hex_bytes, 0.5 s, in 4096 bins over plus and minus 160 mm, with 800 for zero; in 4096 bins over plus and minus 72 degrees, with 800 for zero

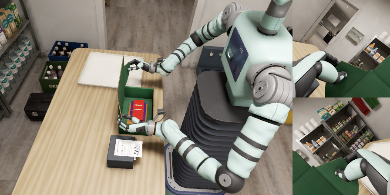R -35 736 860, -76 0 -65, -65 -1 76, 0, tips 13 36 103, 15 47 103, 5 46 105. L -45 735 558, -71 0 70, 70 0 71, 0, tips 12 -38 102, 16 -48 103, 2 -46 106. Base. Camera 919, 6 74 67, 100 -8 0

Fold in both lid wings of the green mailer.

8027847D45FF80380FFFF8008008008008008007FD7EC7EE7FE8877D6A007FF7FFFFF800800800800800800800800800800800800
